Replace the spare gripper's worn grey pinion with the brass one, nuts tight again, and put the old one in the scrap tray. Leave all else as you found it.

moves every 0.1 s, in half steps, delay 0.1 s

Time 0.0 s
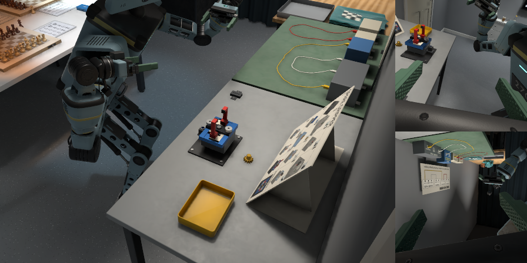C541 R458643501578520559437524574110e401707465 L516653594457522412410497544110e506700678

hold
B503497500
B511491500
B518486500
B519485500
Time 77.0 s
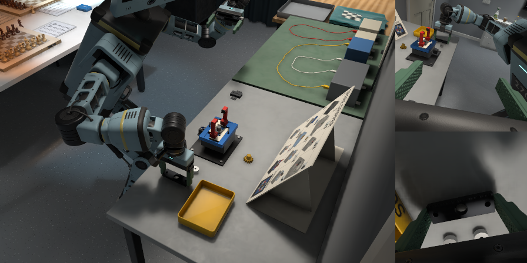C541 R482716437500600500413500549092e406666447 L522653587457522412410497544110e512700671

R500508500
hold
hold
R500500500
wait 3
R500500500500500500514
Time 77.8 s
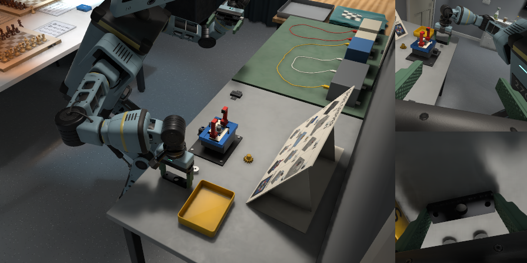C541 R482717437500600500413500549092e406667447 L522653587457522412410497544110e512700671

hold
hold
hold
R500496500
R500484500
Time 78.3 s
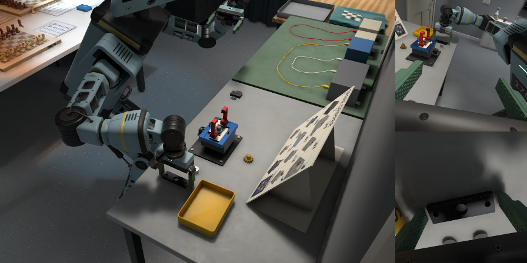C541 R482717437500600500413500549106e406667447 L522653587457522412410497544110e512700671

R502468502
R507446511496500496500
R517430519491500489500
R530426528485500483500
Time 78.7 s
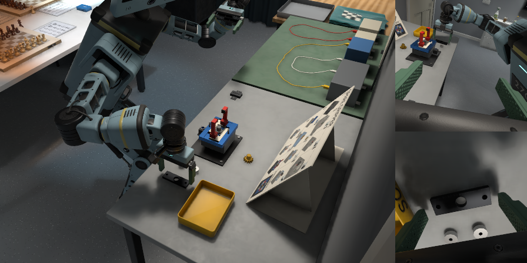C541 R483711438501600499413502549106e406666447 L522653587457522412410497544110e512700671

R540430535480500477460
R547430543478500474460
R553430552480500477460
R558430558487500485460
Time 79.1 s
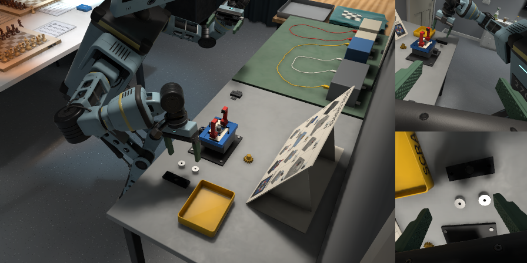C541 R490695445517597485415522547086e407663447 L522653587457522412410497544110e512700671

R558432562494500494460
R558434566506500504471
R553438568515500515500e583416524
R548444565520500523500e588422532
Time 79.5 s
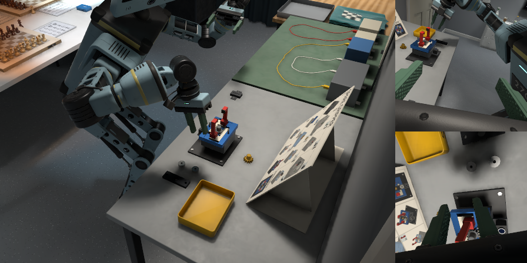C541 R503680459522596481416529546029e419647449 L522653587457522412410497544110e512700671

R546454563522500526500
R548456563520500523500
R546466559517498517500
R535490541511498509500
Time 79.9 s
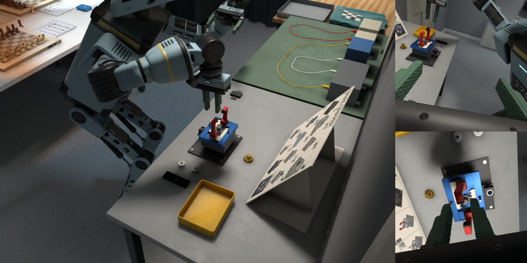C541 R513669472504600495413506549028e438631457 L522653587457522412410497544110e512700671

R519516521
R508550507
R502574500500500500500
R500590498e499538482
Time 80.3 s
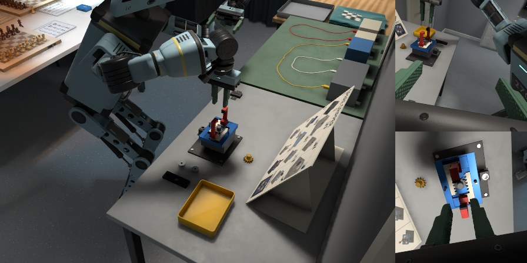C541 R518672479500600500413500549028e444630460 L522653587457522412410497544110e512700671

R502590498e499536484
R502576500e501530488
R500554500
R500540500
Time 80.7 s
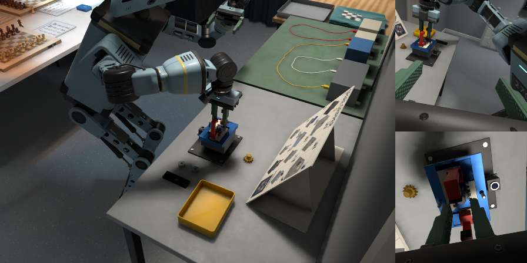C541 R518690478500600500413500549028e444637457 L522653587457522412410497544110e512700671

R500532500
R500518500
hold
hold
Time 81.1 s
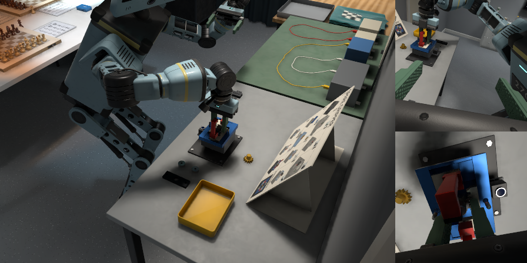C541 R518697479500600500413500549028e445639456 L522653587457522412410497544110e512700671

R500500498500502500472
R500500498
hold
hold
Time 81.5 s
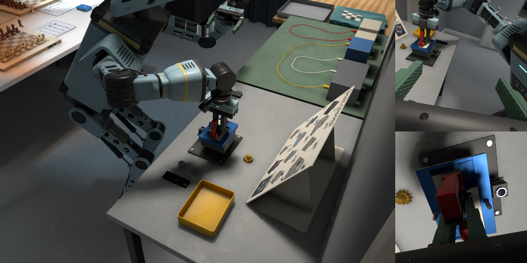C541 R518697478500600501413500549015e445639456 L522653587457522412410497544110e512700671

R500496500
R500484500
R500466502
R500448502
R498434502
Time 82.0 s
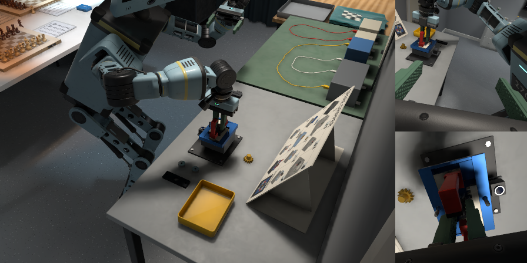C541 R518694478500600500413500549015e444638457 L522653587457522412410497544110e512700671

R500418500
R500414500e503476512
R500432498e503482510
R499456490
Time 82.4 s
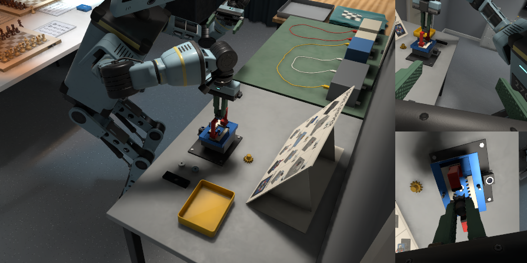C541 R518677478500600500413500549015e444632459 L522653588457522412410497544110e512700671

R500476464498498498500
R500490438496498496500
R500504412491500489500
R501512398483502485500
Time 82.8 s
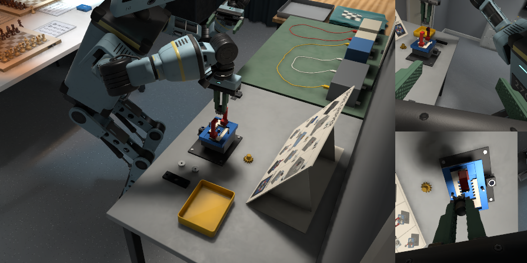C541 R518671473501600499413501549015e443631459 L522653588457522412410497544110e512700671

R499516396477502480500
R497518398473500478500e454536473
R493524397473500478500
R491530397477500480500
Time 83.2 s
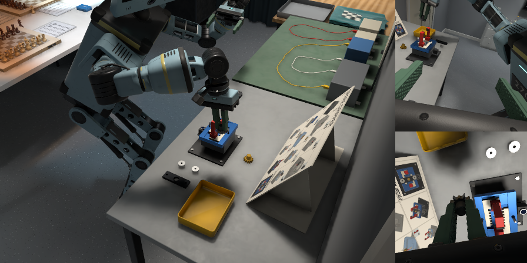C541 R518674449515598484414521547015e435636454 L522653588457522412410497544110e512700671

R489534399481500487500
R485540405485502491500
R480544408488502495500
R476550410492500497500
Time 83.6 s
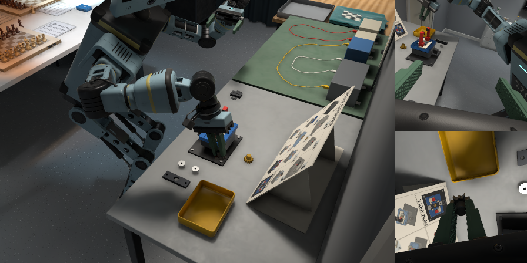C541 R516682428525592471418536544015e426644450 L522653587457522412410497544110e512700671

R474558418496500502500
R473562430
R479556452500502502500
R486544473
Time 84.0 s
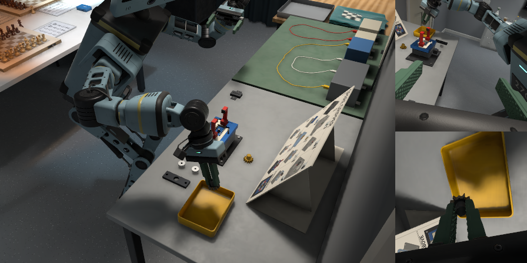C541 R510694410525591468418538542015e423650448 L522653587457522412410497544110e512700671

R493524489500500502500
hold
hold
Re502508498
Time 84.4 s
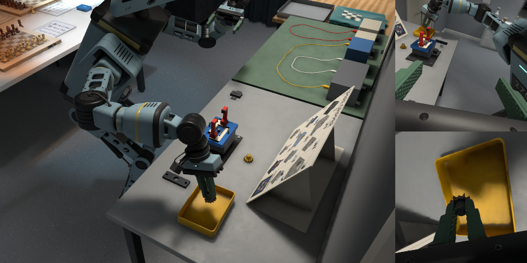C541 R509700406524592468417537543015e422652448 L522653587457522412410497544110e512700671

hold
hold
hold
R500522500
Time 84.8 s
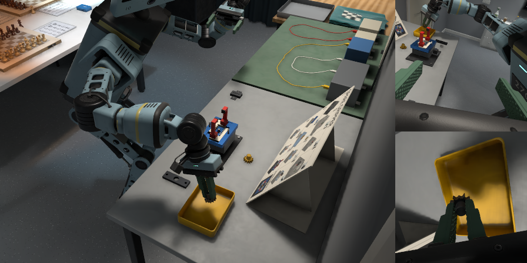C541 R509700406524592468417537543015e422653448 L522653587457522412410497544110e512700671

R500546500
R500550498
R500540500
R500530500
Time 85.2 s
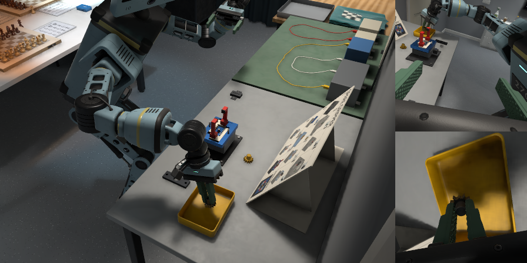C541 R509707406524592468417537543015e422654447 L522653587457522412410497544110e512700671

R500522500
R500512500
hold
hold
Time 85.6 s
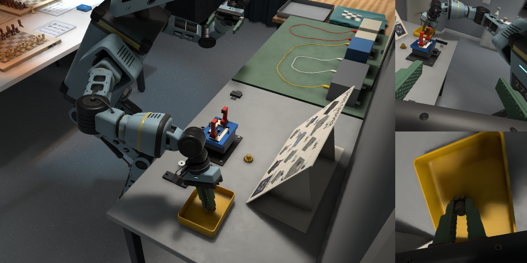C541 R509712406524592468417537543015e423655447 L522653587457522412410497544110e512700671

R500502500500500500519
hold
hold
hold
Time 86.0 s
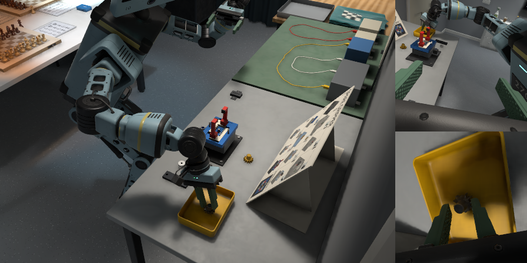C541 R509713406524592468417537543034e422655447 L522653587457522412410497544110e512700671

R500492500
R500478500
R502466502
R506458506
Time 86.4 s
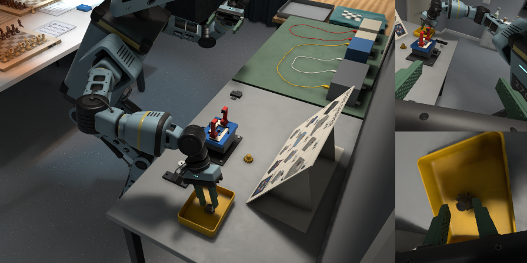C541 R509710406524592468417537543034e422655447 L522653587457522412410497544110e512700671

R518460523502498500503
R537466545502494500500
R550472564504490502500
R559480576504488504500
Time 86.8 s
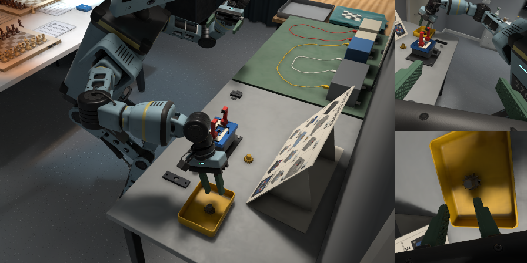C541 R514702413525592470416536541037e425651448 L522653587457522412410497544110e512700671

R560486582508486507500e555474516
R560490586511486511500e565478521
R556492584517488515500
R552492582521488519500
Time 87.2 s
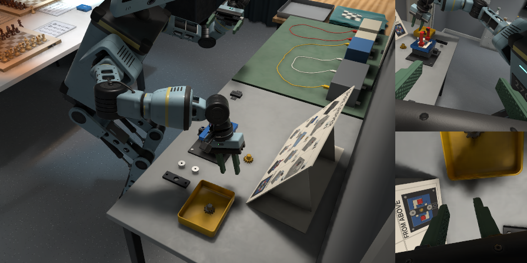C541 R527699431521595478410528534037e437646452 L522653587457522412410497544110e512700671

R552492584523490520500
R552494588523496520500
R550496586519498519500
R548500582515498515500
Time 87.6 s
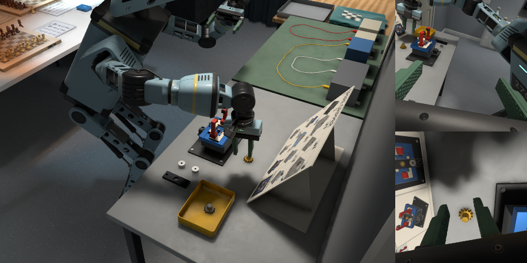C541 R538697449507600495406508533037e455641461 L522653587457522412410497544110e512700671

R538510563509500511500
R522522536
R509522515
R502512504
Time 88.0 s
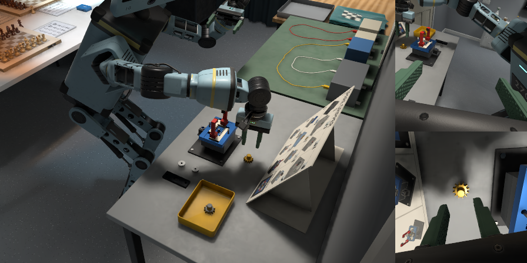C541 R544700460500600500406500533037e468642470 L522653588457522412410497544110e512700671

hold
hold
hold
R500524496e498516494
R498546494e501526490
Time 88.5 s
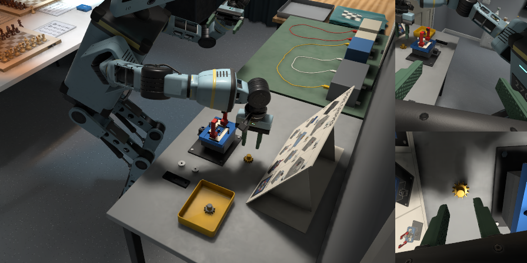C541 R544701461500600500406500533037e468642470 L522653588457522412410497544110e512700671

R496554494
R498546498
R500538500
R500528500
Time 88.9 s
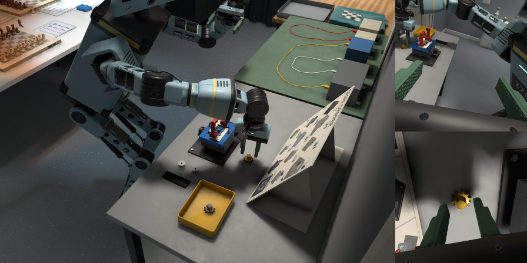C541 R544711460500600500406500533037e468647468 L522653587457522412410497544110e512700671

R500514500
R500504500
hold
hold
R500500500500500500463
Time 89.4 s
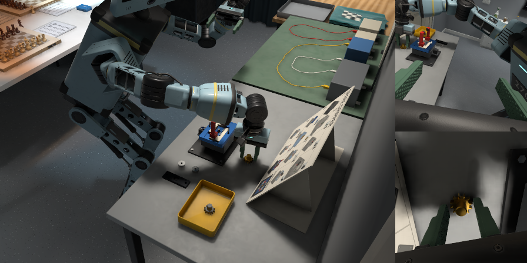C541 R544715460500600500406500533037e468648468 L522653587457522412410497544110e512700671

hold
hold
hold
hold
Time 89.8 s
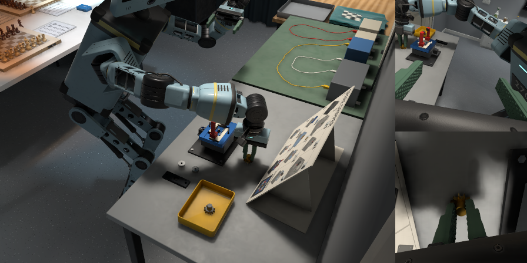C541 R544715460500600500406500533015e468649468 L522653587457522412410497544110e512700671

hold
R500492500
R500480500
R500460500
R498442502
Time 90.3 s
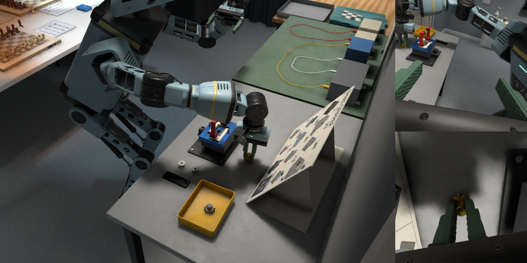C541 R544712460500600500406500533015e468648468 L522653587457522412410497544110e512700671

R494424506496494496500
R487412507493488487500e459458483
R479404513491482485500e448462476
R471406518493480489500e449462482
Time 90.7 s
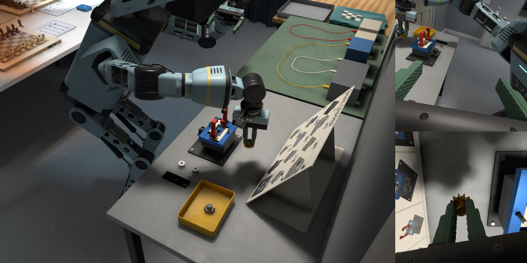C541 R542695461506600496404507527015e463640466 L522653588457521412410496544110e512700671

R464412526494478496500e455462489
R454420533498478502500e461468491
R443430542503478508500
R433444547507478515500
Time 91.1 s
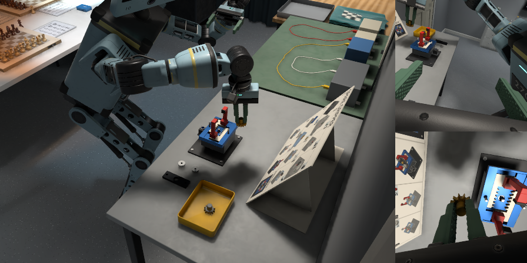C541 R533677467510599495401510510015e453632463 L522653588457522412410497544110e512700671

R430462549507482517500
R437484546505488512500
R456506533503494508500
R477522516
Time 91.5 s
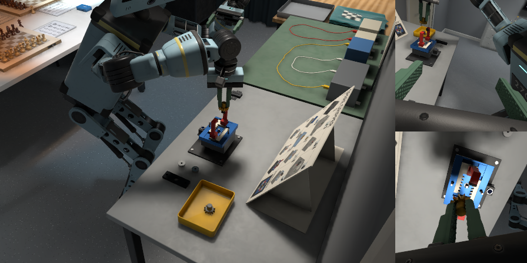C541 R520670477502600499400501499015e446629461 L522653588457522412410497544110e512700671

R494524506
R500514502
hold
hold
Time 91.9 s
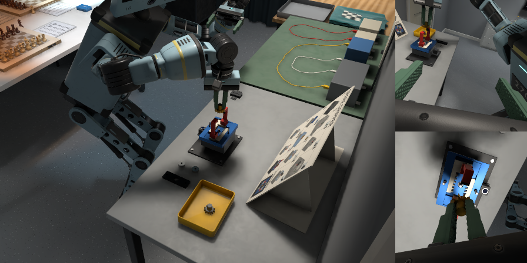C541 R518674479500600500400500499015e444630460 L522653587457522412410497544110e512700671

hold
R502526498
R502552498e501526488
R502566498
R500564498
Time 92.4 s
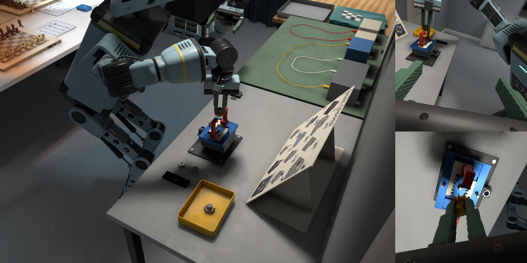C541 R518679478500600500400500499015e444633459 L522653588457522412410497544110e512700671

R500554498
R500540500
R500528500
R500520500
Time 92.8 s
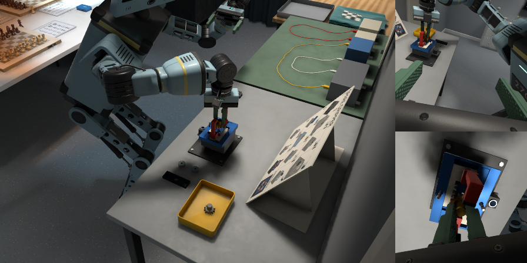C541 R518691478500600500400500499015e444637457 L522653587457522412410497544110e512700671

R500516500
R500512500
hold
hold
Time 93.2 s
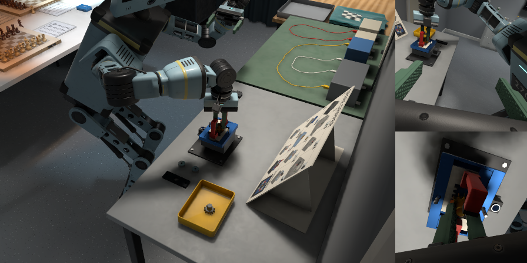C541 R518695478500600500400500499015e444638457 L522653587457522412410497544110e512700671

hold
R500502500
R500506500
R500510500
R500510500
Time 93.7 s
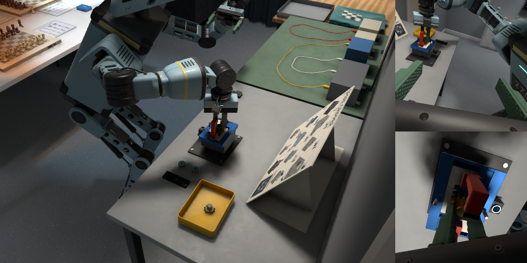C541 R518696478500600500400500499015e444638456 L522653587457522412410497544110e512700671

R500510500
R500508500
hold
hold
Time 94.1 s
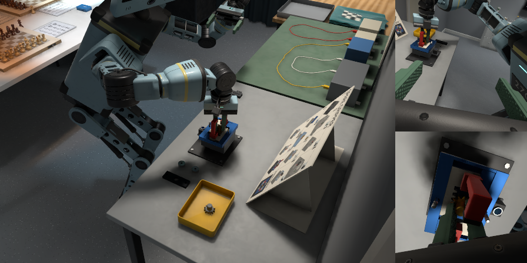C541 R518697478500600500400500499015e444639456 L522653587457522412410497544110e512700671

R500504500500500500515
R500504500500500500513
hold
hold
R500490500
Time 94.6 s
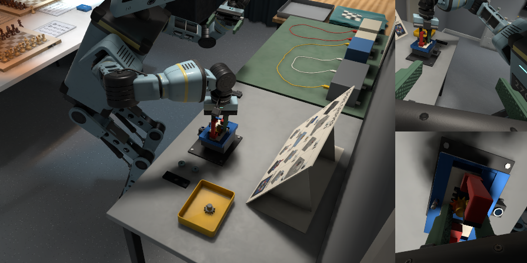C541 R518698478500600500400500499028e444639456 L522653587457522412410497544110e512700671

R500478500
R500458500
R500440500
R498422500e499478508
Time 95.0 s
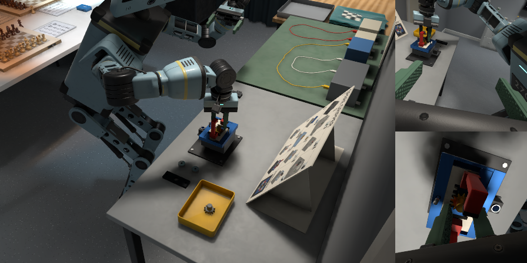C541 R518693478500600500400500499028e444637457 L522653587457522412410497544110e512700671

R496414496498502498500e497478508
R489424485494504494500
R478448470491508489500
R467476456487512485500
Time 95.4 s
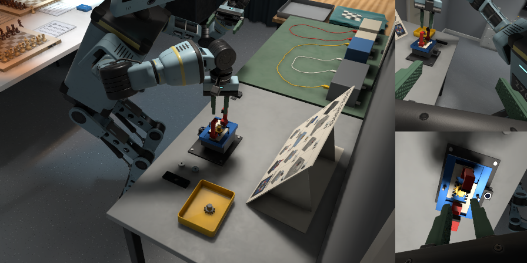C541 R517676477503600498400503500028e442633458 L522653588457522412410497544110e512700671

R462498445483514479500
R458514441484518477540
R454524437484520477540
R449534432489522479540
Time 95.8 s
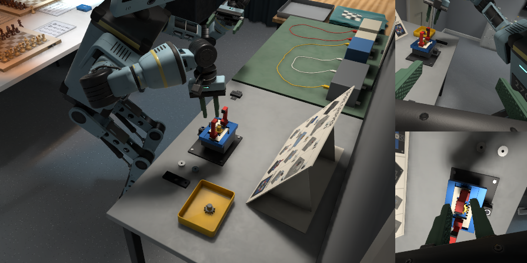C541 R509674466517598487402518510031e428638452 L522653587457522412410497544110e512700671

R441544430497524486540
R439552432506526496540
R440552440514524507532
R445552448519522515500
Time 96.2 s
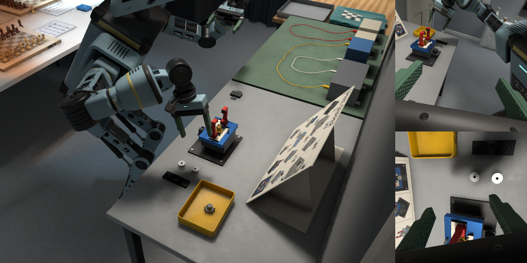C541 R497683451524595480408529526089e413654447 L522653587457522412410497544110e512700671

R453550457521520519500
R456552463523518522500
R458560465521516521500
R466564474515512517500
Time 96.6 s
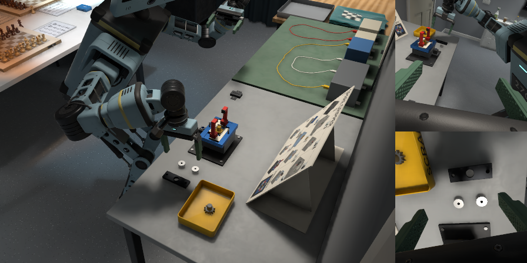C541 R487694441509599493410511543106e408662447 L522653588457522412410497544110e512700671

R479560483507506511500
R491542491504504504500
R498518498
hold
